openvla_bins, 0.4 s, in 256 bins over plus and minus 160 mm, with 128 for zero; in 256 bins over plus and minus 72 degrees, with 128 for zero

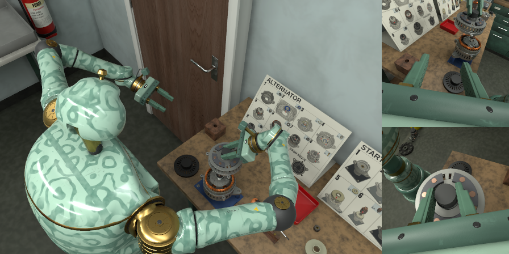R 129 92 1218, -71 27 65, 24 -78 58, 34. L -98 -95 1346, 84 55 1, -46 72 -52, 54. Base. Camera 1283, -3 -60 -80

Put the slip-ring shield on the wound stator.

117 163 133 128 123 122 54 128 128 128 128 128 128 126 128 128 128
